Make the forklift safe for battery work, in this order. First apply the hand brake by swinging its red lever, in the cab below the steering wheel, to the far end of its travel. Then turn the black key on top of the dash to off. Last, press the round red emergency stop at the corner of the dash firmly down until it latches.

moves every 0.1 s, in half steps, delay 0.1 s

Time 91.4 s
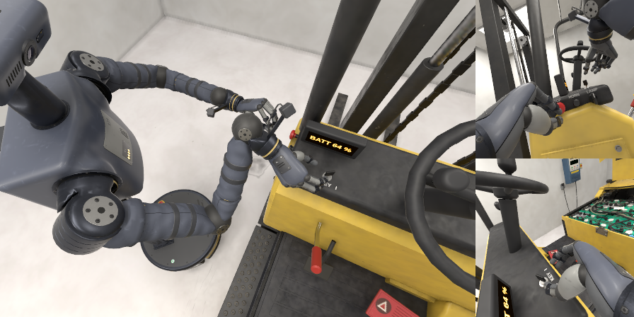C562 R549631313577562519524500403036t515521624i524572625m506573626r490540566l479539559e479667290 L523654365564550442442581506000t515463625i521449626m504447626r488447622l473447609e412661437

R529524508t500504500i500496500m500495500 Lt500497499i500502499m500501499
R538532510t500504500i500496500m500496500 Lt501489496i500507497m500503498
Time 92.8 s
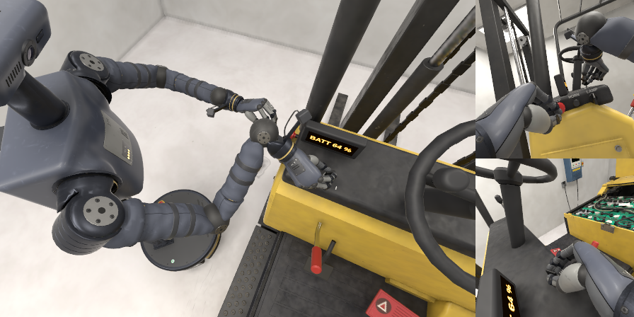C562 R560640315577561518524500403005t515537625i524557626m506556625r490540566l479539559e478668290 L523654364564550442442581507000t515459623i521449626m504450624r488449622l473447609e412661437

R502500498500480500500t504530485i496481493m499484492r500500497l501500497
R501500496500474500500t505536479i495478490m498481489l501501497
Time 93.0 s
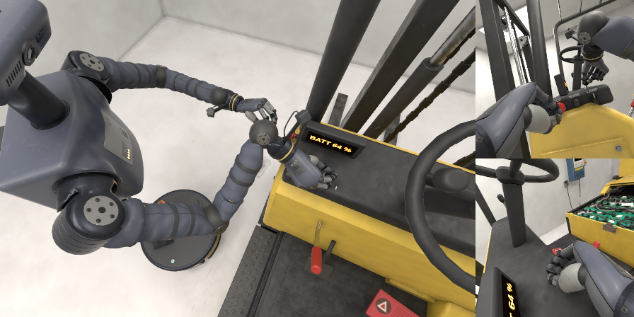C562 R560640315576562522527500404002t515539624i524557625m506555625r490540565l478539559e478669289 L523654365564550442442581506000t515459623i521449626m504450624r488449622l473447609e412661437

R501500496500468500500t505536479r500500497e497510456
R502500498500466500500t505537479r500500497l500500498e503506443
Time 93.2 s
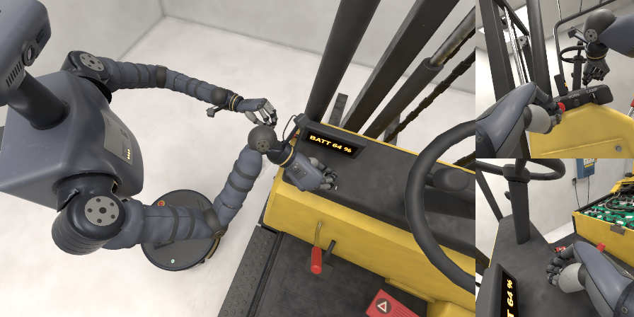C562 R560640315573562529537500407000t516539624i524555625m509554624r490540563l479539557e477670286 L523654364564550442442581507000t515459623i521449626m504450624r488449622l473447609e412661437

R501500496500466500500t505536480m496480489l500500498
R501500496500466500500t506535480m497480488r500500497l500500498
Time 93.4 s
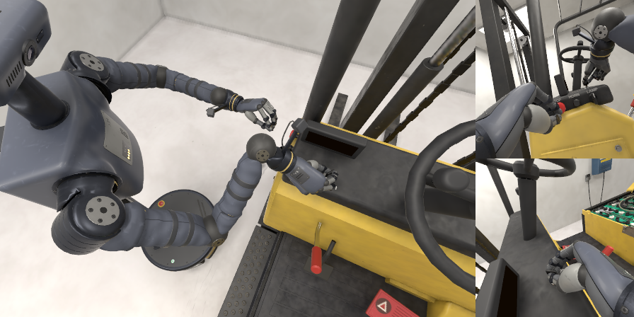C562 R560640315569562538548500412000t515540623i526554625m508555625r491540561l479540556e477671280 L523654365564550442442581506000t515459623i521449626m504450624r488449622l473447609e412662437

R504500497500466500500
R502500498500466500500r500501497l500501498
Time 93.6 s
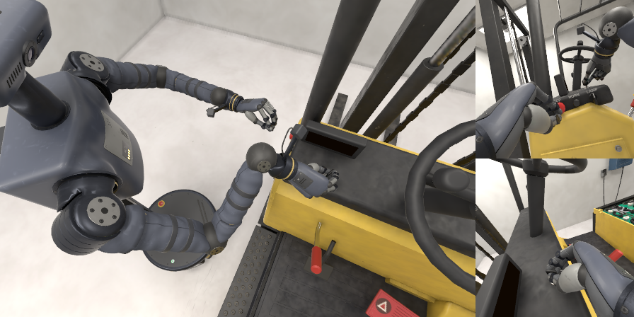C562 R560640315563562547559500420000t515540623i526554625m507555625r491540560l479540554e477672275 L523654364564550442442581507000t515459623i521449626m504450624r488449622l473447609e412662437

R502500498500466500500
R504500497500466500500e498496458
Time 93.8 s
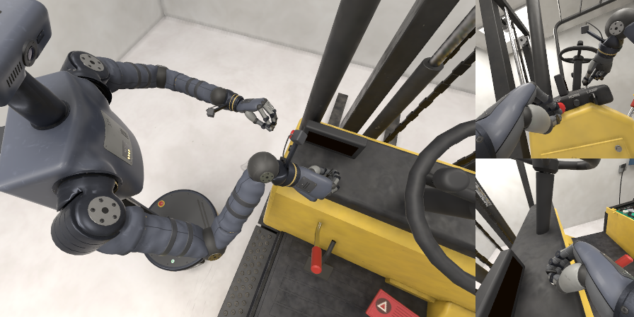C562 R560640315557562554569500428000t515540623i526554625m506555625r491540558l479540553e476672271 L523654365564550442442581506000t515459623i521449626m504450624r488449622l473447609e412662437

R504500497500466500500m499479488r499501499l500501498
R504500497500466500500
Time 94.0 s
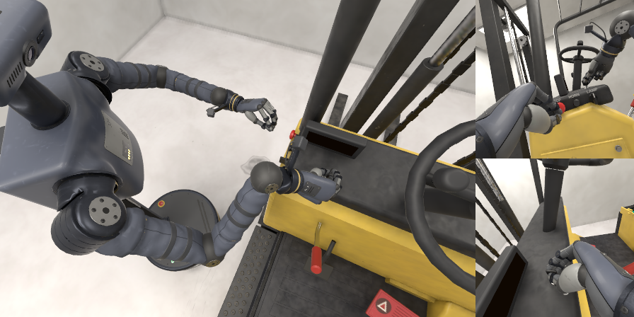C562 R560640315549562561578500438000t515540623i526554625m505555625r491541557l479541552e476672267 L523654365564550442442581507000t515459623i521449626m504450624r488449622l473447609e412661437

R504500497500468500500
R504500499502468500500t507535480m498479487r500502499
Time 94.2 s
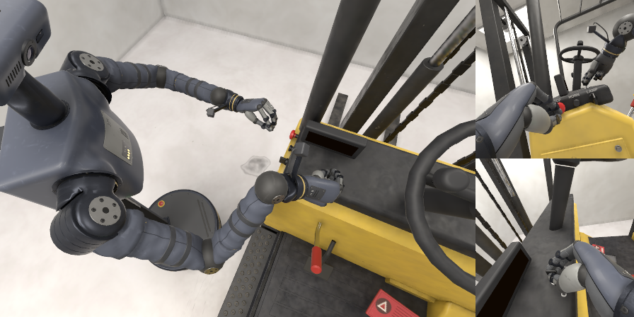C562 R560640315540562567586500449000t514540623i526554625m506555626r490541557l478542551e476671263 L523654365564550442442581506000t515459623i521449626m504450624r488449622l473447609e412661437

R502500500502468500500
R502498500500472500500
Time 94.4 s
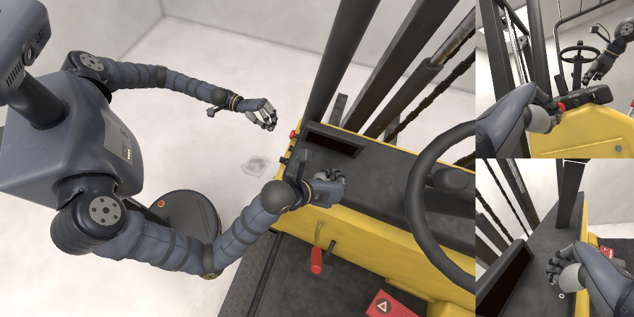C562 R561640314532562572591500459000t515540623i526554625m506554625r490542556l478542551e476670260 L523654364564550442442581506000t515459623i521449626m504450624r488449622l473447609e412661437

R500498502500480500500
hold
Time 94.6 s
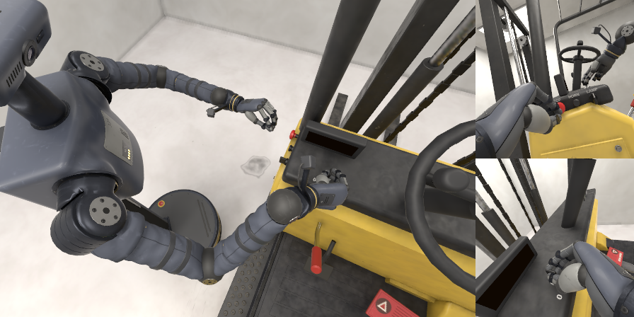C562 R561640314524562575595500469000t516539624i526554625m507553625r490543556l478542551e477669257 L523654364564550442442581507000t515459623i521449626m504450624r488449622l473447609e412661437

R498498502500496498500t505537479i493479490m498482489
hold
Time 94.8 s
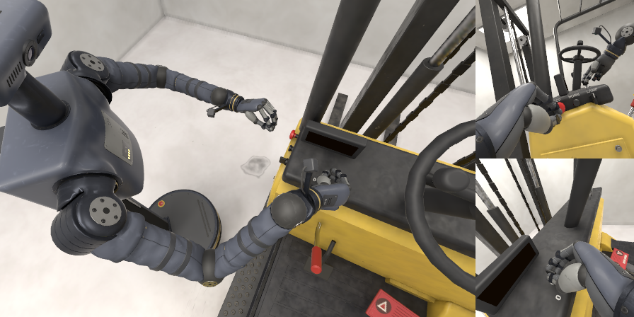C562 R561640314521562576596500473000t516539624i526554625m507553624r490543556l478542551e477669256 L523655364564550442442581507000t515459623i521449626m504450624r488449622l473447609e412661437

hold
R496500503500514502500t504525488i497486494m499488493 L512500496
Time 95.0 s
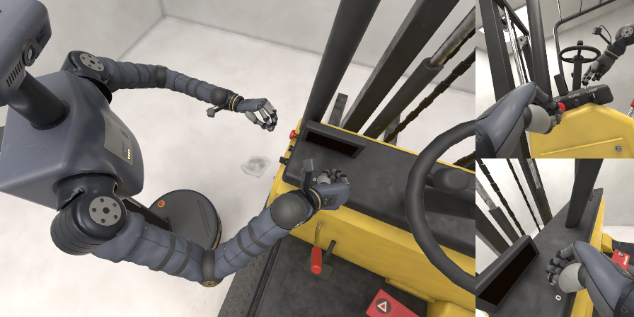C562 R561640314521562576597499474000t516539624i523555625m506553625r490543556l478542551e477668256 L523654365564550442442581506000t515459623i521449626m504450624r488449622l473447609e412661437

R494500503500528502500t501506498i500497499m500497499 L525500490
R494500503500526500500t501499500i501501500m500501500 L536500484
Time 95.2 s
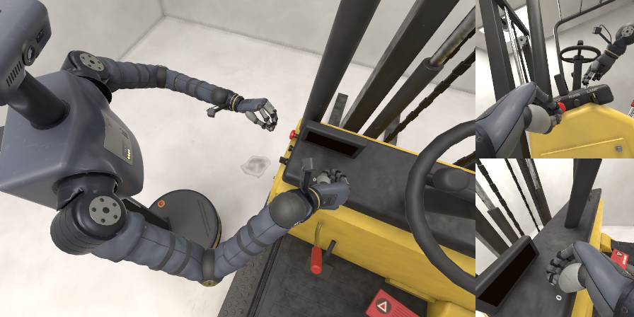C562 R561640314524562575595500470000t515539624i522555625m506554625r490543556l478542551e477669257 L524654364564550442442581506000t515459623i521449626m504450624r488449622l473447609e413661436

R494496499500518500500t501498500i501503500m500501500 L544500481
R490486489500510500500t501497500i501503500m500502499 L540500484
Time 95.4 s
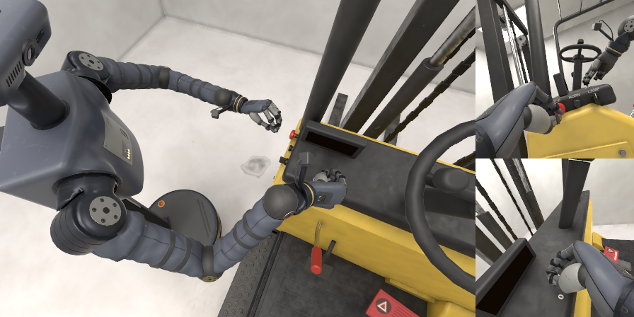C562 R561640314532562572592500460003t515538624i523556626m506555625r490543556l478542551e476670259 L528654363564550442442581506000t515459623i521449626m504450624r488449622l473447609e417661434

R485470478500506500500t500495500i501505500m500504499r500499501l500500501 L532500487
R471456466500508500500t500487500i500512500m500514499r500498504l500499503 L526500488e523506478
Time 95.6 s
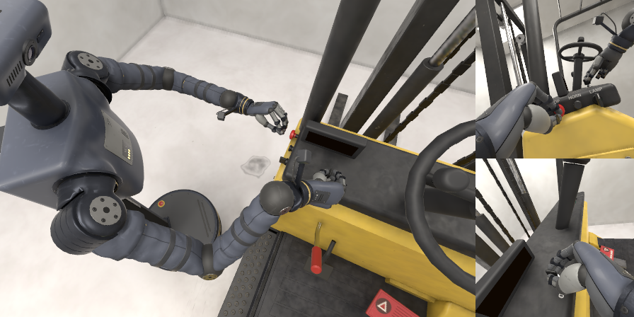C562 R560639314535562571590500456006t516537624i524558626m506557626r490543556l478542551e476670260 L533655361564550442442581506000t515459623i521449626m504450624r488449622l473447609e421660432

R455448458500514500500t500480501i500519500m500522500r500499503l501497504e511484482 L523498488e519506479
R443448458500524500500t500483501i500516500r500499506l500499504e512486486 L519500489e518500485
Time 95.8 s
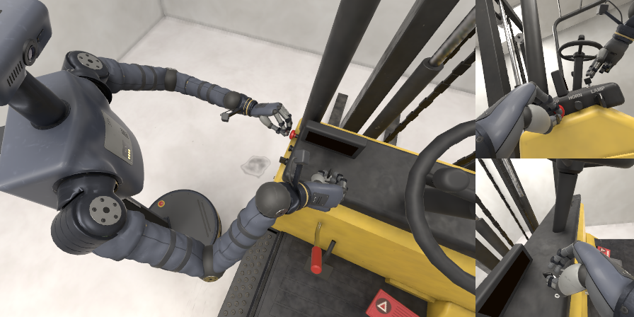C562 R557634310537561570589500454017t516531624i524563626m506563625r490542557l478541552e477669259 L536655359564550442442581506000t515459623i521449626m504450624r488449622l473447609e424661430

R440456465500530500500m500508500l500499502 L523502488m500499501
R453472473500526502500l500500502 L528502488t501496499
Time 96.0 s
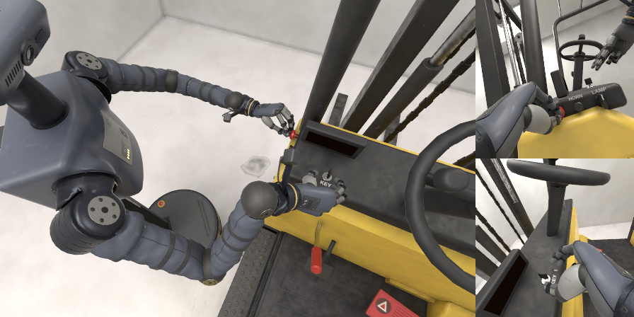C562 R551628305543561566584499446044t516518625i524576626m506578625r490541560l478539555e478668257 L538654359564550442442581506000t514460624i521451625m504452624r488449622l473447609e426661429

R471482482498518502500r500500502 L527502490t501496499i501499500
R490492489498510502500r500500502l501500502 L525506490i501496501
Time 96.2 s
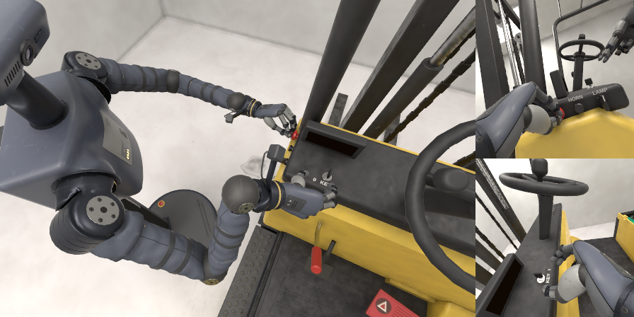C562 R545624302550561562578500438049t515515625i524579626m506579625r490541563l478539556e479667257 L539654358564550441442582506000t514462624i521454624m504455622r488449622l473447609e428660428

Rr500500502 Lt501494498i501495502
Rl500500502 L523508490t501494498
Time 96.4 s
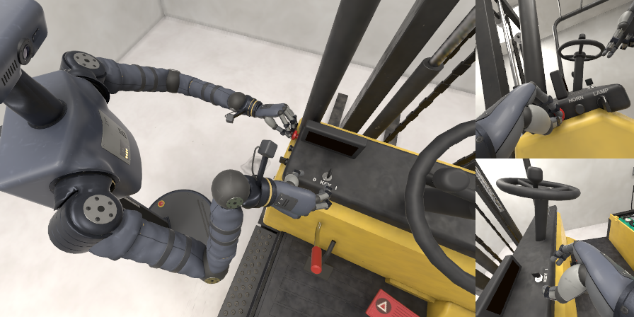C562 R542622301552562559575499434050t515514625i524579626m506579625r490541564l478539557e480666258 L540654358564550441442581506000t514463624i521455623m505457621r488449622l473447609e429660427

Rr500499501l500500502 Lt501494498
Li501493503
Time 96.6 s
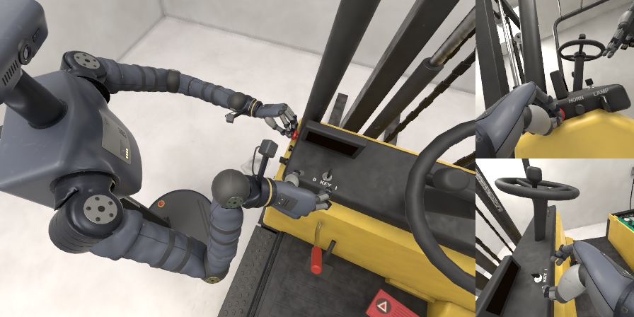C562 R542622301552562559575499434050t515514625i524579626m506579625r490541565l479539558e480666258 L540653358564550441442582506000t514464624i521456622m505457621r488449622l473447609e429660427

Lt501494498m499493504
R514508496 Lt500494498
R517510495 Li501492503
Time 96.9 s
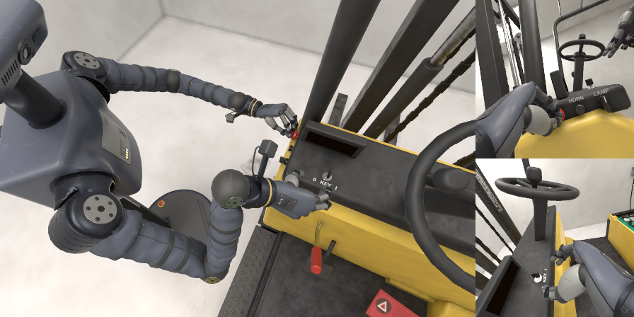C562 R542622301552562559575499434050t515514625i524579626m506579625r490540566l479539559e480666258 L540653357564550441442581506000t514464624i521456622m505457621r488449622l473447609e429659427

R519510495 Lt500494498i502492503
R519510493
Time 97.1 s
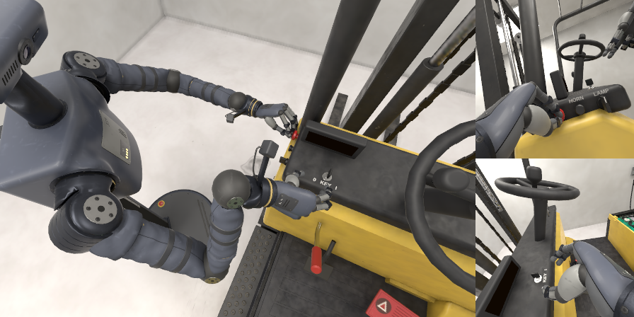C562 R542623301552562559575499434050t515514625i524579626m506579625r490540566l479539559e480666258 L540653357564550441442582506000t513464624i521457622m505458621r488449622l473447609e429660427

Lt500495498
Li502491503m499492504
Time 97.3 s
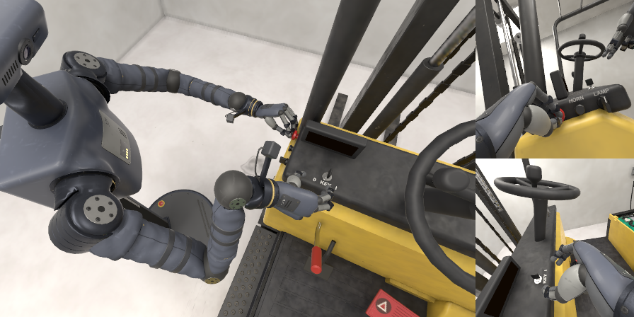C562 R543623301552562559575499434050t515514625i524579626m506579625r490540566l479539559e480666257 L540653358564550441442582506000t513464624i521457622m505458621r488449622l473447609e429660427

hold
Lt500495499
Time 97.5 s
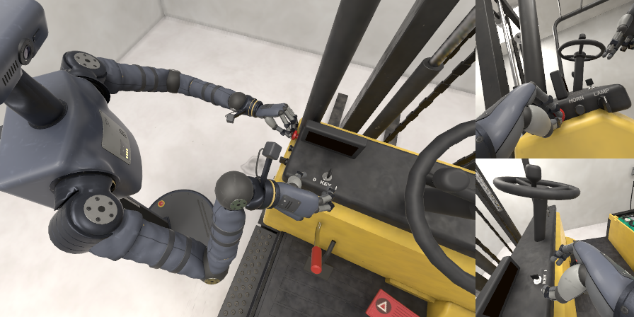C562 R544623301552562559575499434050t515514625i524579626m506579625r490540566l479539559e480666257 L540653357564550442442582506000t514465623i521456622m505458620r488449622l473447609e429660427

L517508491i502492503m499491505l500499500
L502508498t500503500i503485505m499486505r499493501l498493501
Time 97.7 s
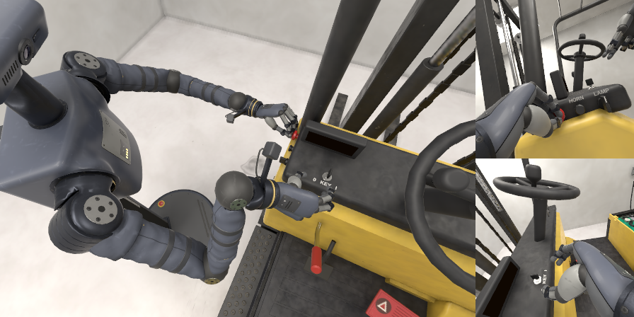C562 R544623301552562559575499434050t515514625i524579626m506579625r490540566l479539559e480666257 L540653357564550442443582506000t514464623i521456622m505458620r488449622l473447609e429660427

L481508507t499516501i503472506m498476506r500485501l498485501
L456502519t499525501i503470504m498468505r500474500l500479501
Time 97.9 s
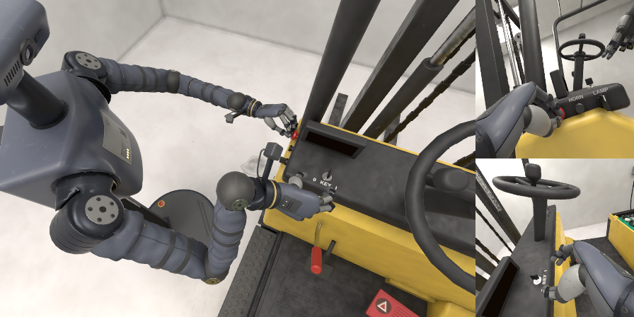C562 R544624300552562559575500434050t515514625i524579626m506579625r490540566l479539559e480666257 L539654358564550442442581506000t514465623i522450624m504452622r487445622l472443610e428660427

L435494528t500520500i500471501m499475502r501482499l501482500
R496498501 L426490533m501484499r500490499
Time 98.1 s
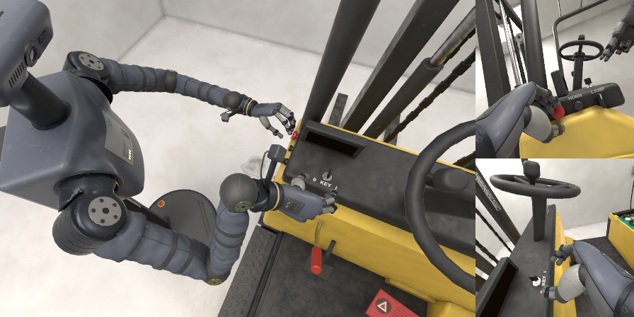C562 R546624300552562559575500434050t515514625i524579626m506579625r490540566l479539559e480666257 L534654360564550442442581506039t513482625i524428627m503429626r487428622l471428611e423662430

R496498503 L424486536t501503500i498494499m501494499r500495499l501493498
L428484533t501500500i499500500
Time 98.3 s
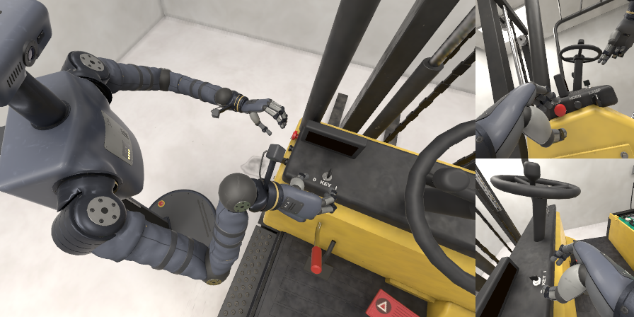C562 R545624300552562559575500434050t515514625i524579626m506579625r490540566l479539559e480666257 L525653364564550442442581506053t513488624i523418626m503421625r488423622l472422610e416663434

L435484528t501499500i499501500r500498500l500497499
L451488522i499501500
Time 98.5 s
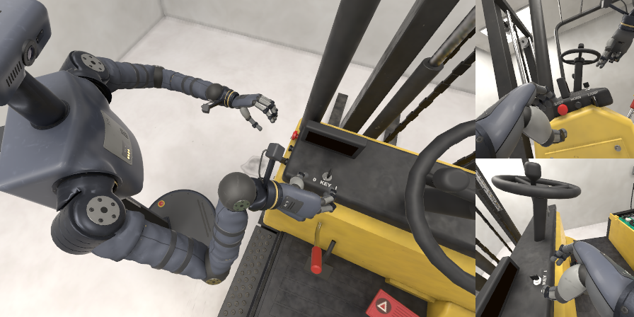C562 R545624300552562559576500434050t515514625i524579626m506579625r490540566l479539559e480666257 L517651368564550442442581506053t514488624i522418626m504420625r488421621l473419609e408662438

L468492513t501499500
L483496507i500501499
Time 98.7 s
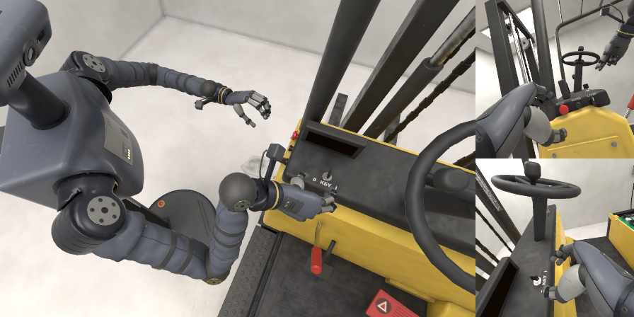C562 R545624300552562559575500434050t515514625i524579626m506579625r490540566l479539559e480666257 L513650370564550442442581506053t514487624i522419626m504420625r488420621l472418609e403661441

hold
Lt500499500i499501500
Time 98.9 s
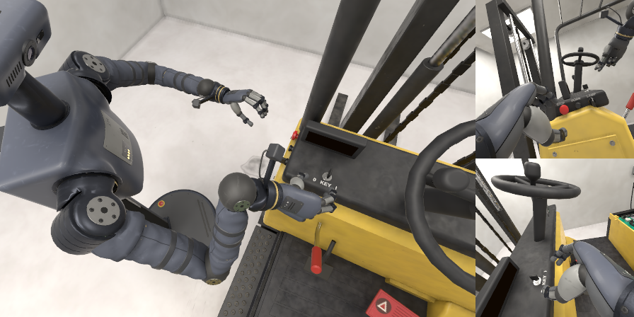C562 R545624300552562559575500434050t515514625i524579626m506579625r490540566l479539559e480666257 L511650371564550442442581506052t515487624i522420625m504420625r488420622l472418609e401661442

hold
hold
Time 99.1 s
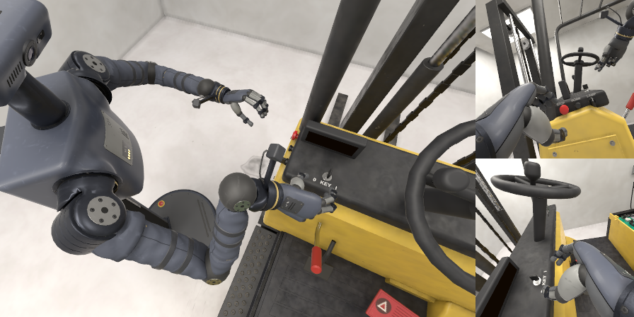C562 R545624300552562559575500434050t515514625i524579626m506579625r490540566l479539559e480666257 L511650371564550442442581506051t515487624i521420625m504420625r488420622l472418609e400661442

hold
hold
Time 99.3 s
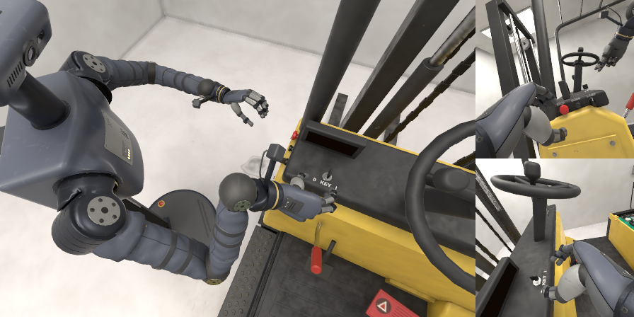C562 R545624300552562559575500434050t515514625i524579626m506579625r490540566l479539559e480666257 L511650371564550442442581506051t515486624i521420626m504420625r488420622l472418609e401661442

hold
hold
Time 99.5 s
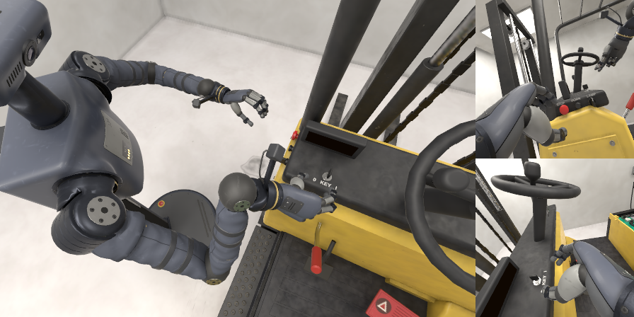C562 R545624300552562559575500434050t515514625i524579626m506579625r490540566l479539559e480666257 L511650371564550442442581506051t515486624i521420626m504420625r488420622l472418609e401661442

hold
hold
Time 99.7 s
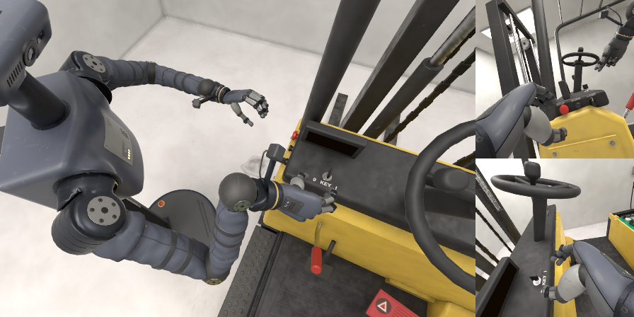C562 R545624300552562559575500434050t515514625i524579626m506579625r490540566l479539559e480666257 L511650371564550442442581506051t515486624i521420626m504420625r488420622l472418609e401661442

done
